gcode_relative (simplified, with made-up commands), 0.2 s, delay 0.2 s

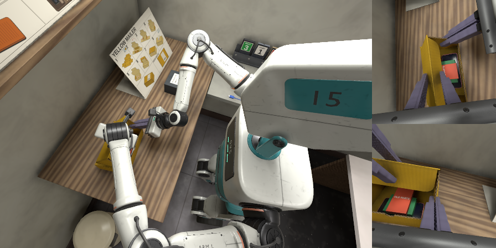R 548 -117 100, 81 -2 -59, -2 -100 1, 2. L 578 -17 159, 33 -27 -91, -94 2 -34, 31. Base. Camera 309 239 874, 0 -47 -88, -98 -16 9

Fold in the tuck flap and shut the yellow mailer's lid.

T1 G91 G1 X0.0 Y0.0 Z0.0 A0.0 B0.0 C0.0 S13.0
T2 G91 G1 X0.6 Y-0.1 Z0.0 A0.0 B0.0 C0.0 S30.1
